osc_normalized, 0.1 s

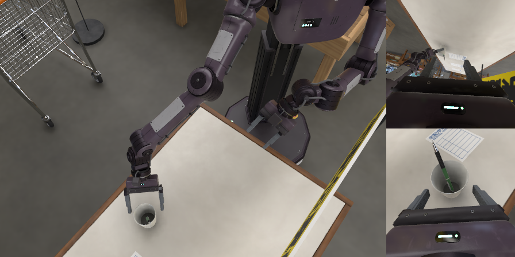R 551 -640 64, 72 -2 -69, -2 -100 0, 107. L 417 -229 277, 31 -64 -70, 79 59 -19, 65. Camera 922 -468 1343, -47 2 -88, 11 99 -3

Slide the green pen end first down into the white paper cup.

[-0.112, 0.004, 0.080, 0.000, 0.000, 0.000, -0.99, 0.000, 0.000, 0.000, 0.000, 0.000, 0.000, -0.19]
